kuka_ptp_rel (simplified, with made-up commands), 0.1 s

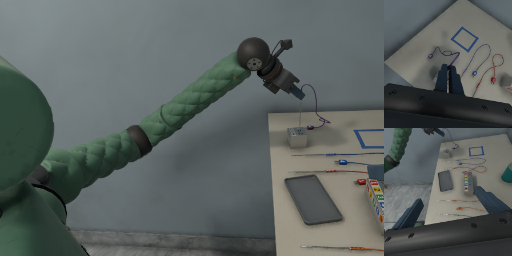R joints 58 70 -25 136 -78 68 6, 570 -241 296, 44 68 -59, 84 -54 1, 110. L joints 60 38 -37 110 -130 90 29, 864 200 178, 66 -21 -72, -31 -95 0, 5. Torso joints 482. Camera 116 -390 608, 46 75 -48, 81 -58 -12

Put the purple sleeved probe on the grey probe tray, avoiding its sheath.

L: GRIP(5.5)
